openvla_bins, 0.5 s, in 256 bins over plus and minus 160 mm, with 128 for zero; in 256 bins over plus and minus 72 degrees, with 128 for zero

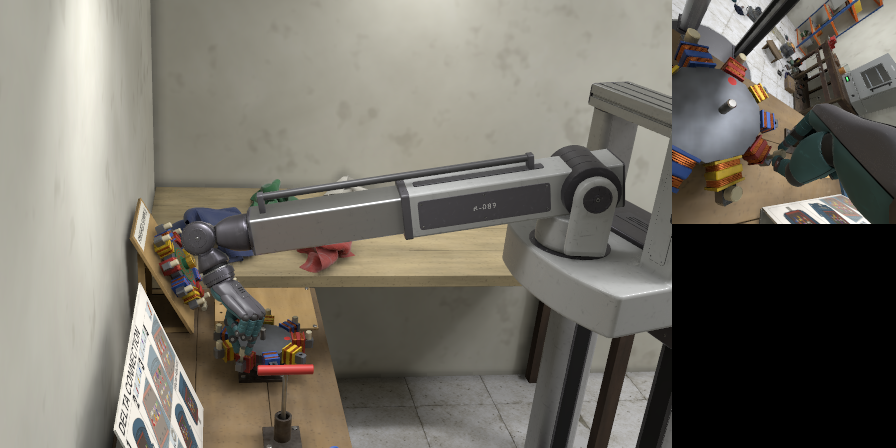R -188 244 1631, -16 97 16, 94 20 -28, 0, tips 16 41 122, 16 63 122, 7 32 70, -8 29 64, -17 31 57. Base. Camera 986, 7 -91 -40

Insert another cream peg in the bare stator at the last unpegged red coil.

127 134 130 128 128 128 0 128 128 128 128 128 128 128 128 128 128 128 128 128 128 128 128 128 128
